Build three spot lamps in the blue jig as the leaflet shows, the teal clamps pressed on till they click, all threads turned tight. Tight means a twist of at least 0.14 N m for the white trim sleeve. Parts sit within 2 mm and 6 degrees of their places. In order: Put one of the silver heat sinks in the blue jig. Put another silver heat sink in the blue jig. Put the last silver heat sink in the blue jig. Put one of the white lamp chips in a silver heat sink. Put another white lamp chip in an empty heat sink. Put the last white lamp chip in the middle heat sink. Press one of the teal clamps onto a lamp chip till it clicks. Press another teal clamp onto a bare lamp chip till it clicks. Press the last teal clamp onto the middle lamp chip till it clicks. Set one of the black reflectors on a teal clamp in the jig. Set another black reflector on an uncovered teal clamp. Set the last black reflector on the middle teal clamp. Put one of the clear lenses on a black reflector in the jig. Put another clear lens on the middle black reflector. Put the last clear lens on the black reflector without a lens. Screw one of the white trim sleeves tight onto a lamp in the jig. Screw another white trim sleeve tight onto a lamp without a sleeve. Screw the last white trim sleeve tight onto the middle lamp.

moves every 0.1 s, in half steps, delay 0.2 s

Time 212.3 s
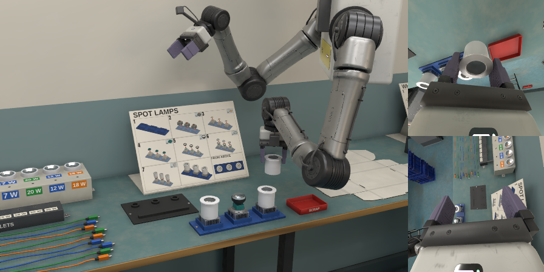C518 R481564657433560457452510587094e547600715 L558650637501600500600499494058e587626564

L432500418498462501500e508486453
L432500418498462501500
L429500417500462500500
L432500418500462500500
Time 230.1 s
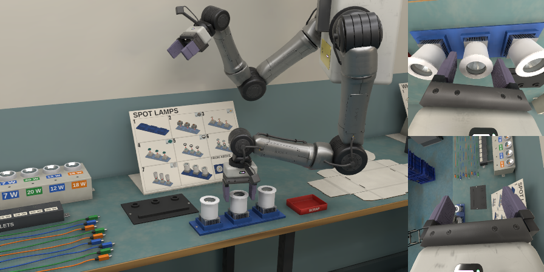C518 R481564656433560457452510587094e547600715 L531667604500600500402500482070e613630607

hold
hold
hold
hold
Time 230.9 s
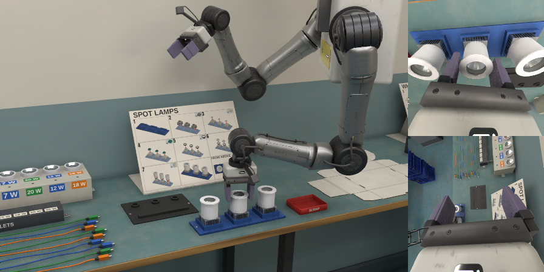C518 R481564657433560457452510587094e547600715 L531667604500600500400500493059e612630605

L499500498500608500500
L500500500500608500500
L500500500500608500500
L499500498500608500500
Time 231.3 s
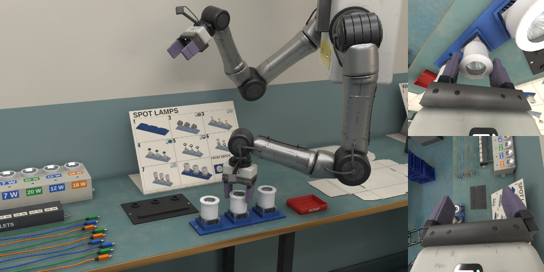C518 R481564657433560457452510587094e547600715 L531667604500600500421500562059e610632585

L499500498499608498500
L500500500499608498500e457480410
L499500498500608500500
L499500498500608500500
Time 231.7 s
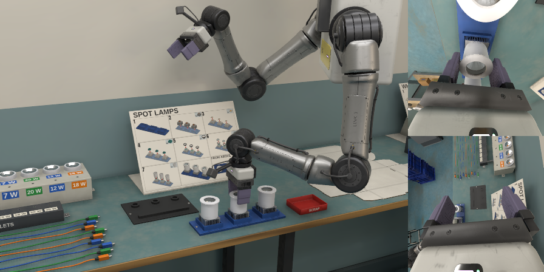C518 R481564657433560457452510587094e547600715 L531667604500600500476500597059e606630572

L500500500498606501500
L500500500498608501500
L499500498500608500500
L499500498500606500500
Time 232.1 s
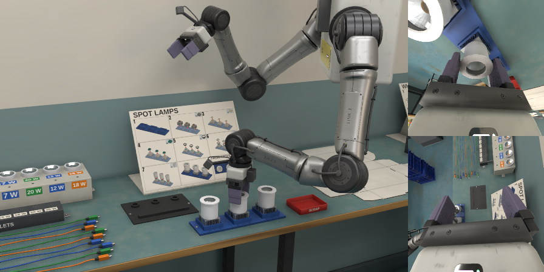C518 R481564656433560457452510587094e547600715 L531667604500600500558500582059e594623552

L499500498500600500500
L500500500500566500500
hold
hold
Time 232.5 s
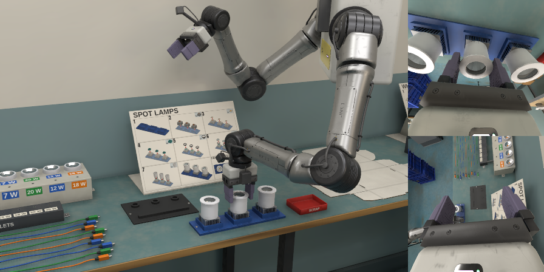C518 R481564656433560457452510587094e547600715 L531667604501600500595499530059e586617543

hold
L500500500500516500500
L500500500500534500500
L499500498500542500500
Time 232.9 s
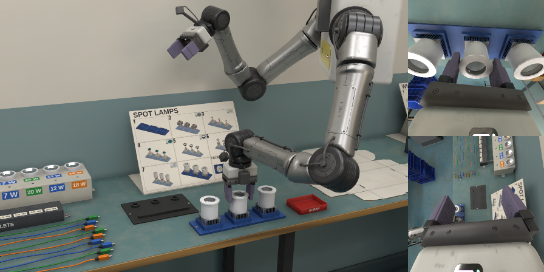C518 R481564657433560457452510587094e547600715 L531667604500600500596500528059e585617543

L499498498500542500500
L499498498500542500500
L500498500500542500500
L500498500500532500500
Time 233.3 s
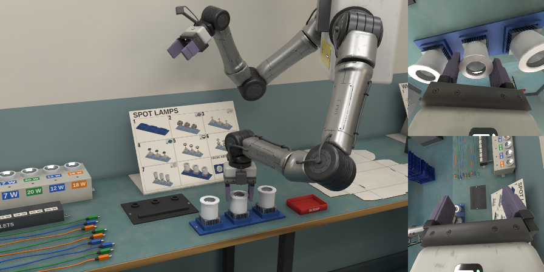C518 R481564657433560457452510587094e547600715 L531667604500600500600500496059e581614540

L500498500500522500500
L500500500500498500500
hold
hold
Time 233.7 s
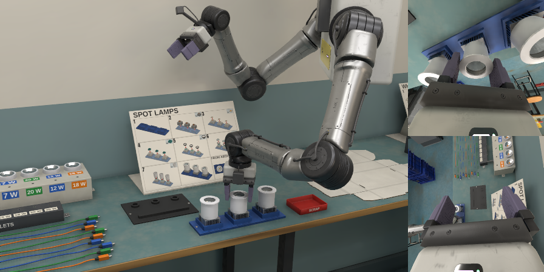C518 R481564656433560457452510587094e547600715 L531667604500600500599500483059e580613539

hold
hold
L500500500500516500500
L500500500500530500500
L500500500500526500500
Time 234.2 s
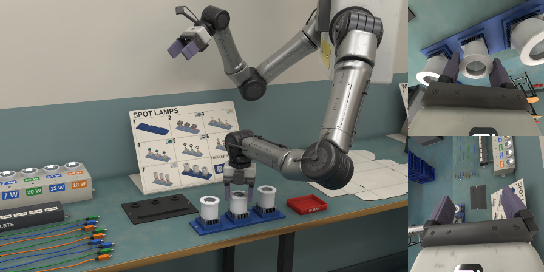C518 R481564656433560457452510587094e547600715 L531667604501600500599499485059e580613539

L500500500500514500514
hold
hold
hold
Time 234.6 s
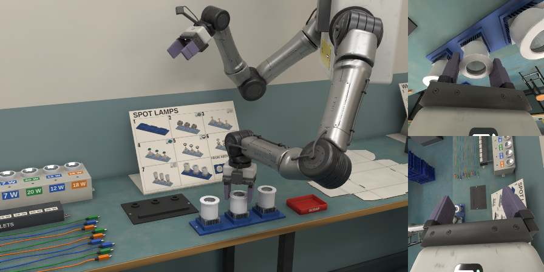C518 R481564657433560457452510587094e547600715 L531667604501600500596499472062e578612538

hold
hold
L500496500
L500480500
L500458500
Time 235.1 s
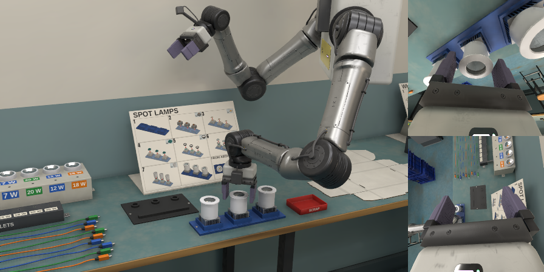C518 R481564657433560457452510587094e547600715 L531667604501600500596499471073e578611538

L501436493500496500500
L504428487500492500500
L509442482500482500500
L510460479500470500500
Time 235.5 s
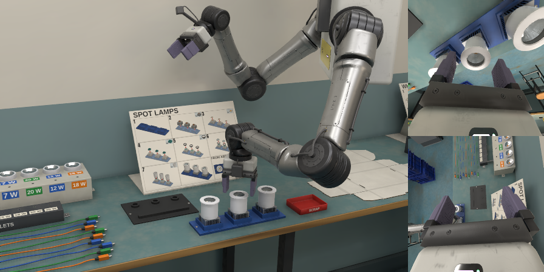C518 R481564657433560457452510587094e547600715 L531659604500600500596500472073e577610536

L512472479500464500500
L512474474500464500500
L511476472500464500500
L511476472500464500500
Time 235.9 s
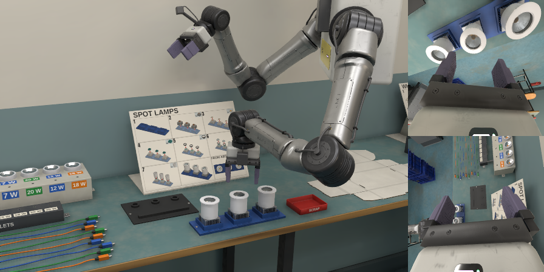C518 R481564657433560457452510587094e547600715 L534649599500600500600500493073e580607531

L512476471500464500500
L512476471500464500500
L512478471500466500500
L510480475500470500500e523496488
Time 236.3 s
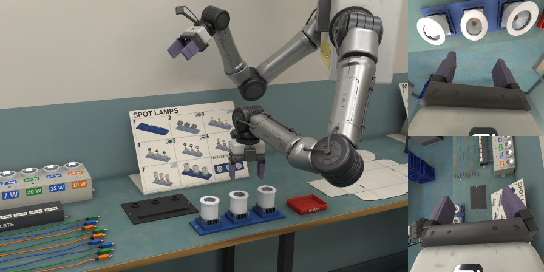C518 R481564657433560457452510587094e547600715 L536644593500600500598500518073e585605527

L508484480500476500500
L507488487500482500500
hold
hold
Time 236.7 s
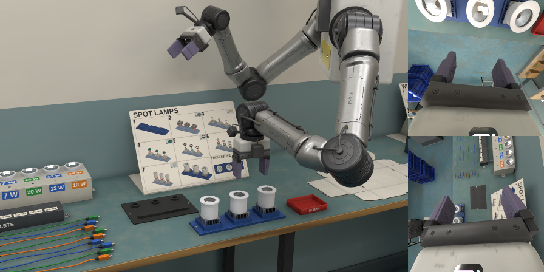C518 R481564656433560457452510587094e547600715 L538640589500600500593500536073e588604525

hold
hold
hold
hold
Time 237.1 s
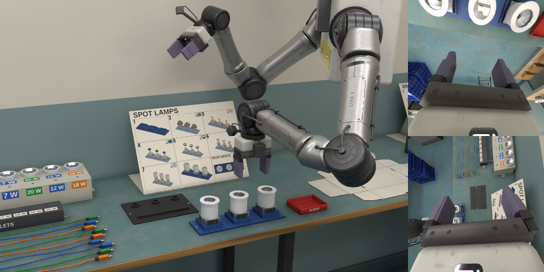C518 R481564657433560457452510587094e547600715 L538639588500600500592500540073e589604524

hold
hold
hold
hold
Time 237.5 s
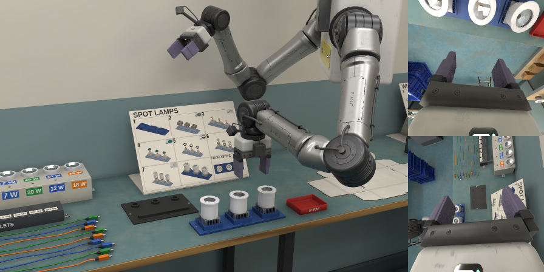C518 R481564656433560457452510587094e547600715 L538639588500600500592500540073e589604524

hold
hold
hold
hold
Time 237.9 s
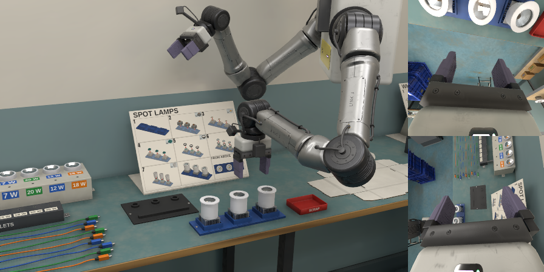C518 R481564656433560457452510587094e547600715 L538639588500600500592500540073e589604524

done
